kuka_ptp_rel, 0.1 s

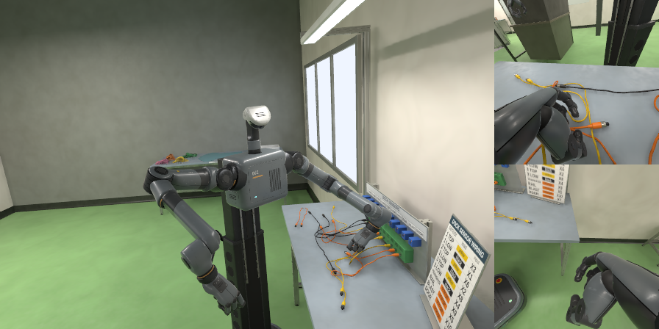R joints 15 106 -40 106 123 -47 -16, 425 -450 194, -38 17 -91, 89 34 -31, 12, tips 18 26 107, 26 66 109, 6 44 75, -13 40 67. L joints 4 55 -19 99 85 -96 -64, 358 352 58, -40 21 -89, 6 98 20, 12, tips 17 -27 108, 26 -67 109, 6 -43 75, -13 -40 66. Torso joints 811. Base. Camera 1200 -887 849, -79 57 -22, 60 79 -9

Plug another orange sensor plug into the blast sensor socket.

R: PTP_REL {A1 0.03, A2 -0.09, A3 0.00, A4 -0.08, A5 -0.06, A6 -0.06, A7 0.02}
R: GRIP(12.5)
L: PTP_REL {A1 1.07, A2 -0.65, A3 -1.26, A4 -1.08, A5 -0.72, A6 -0.35, A7 -1.39}
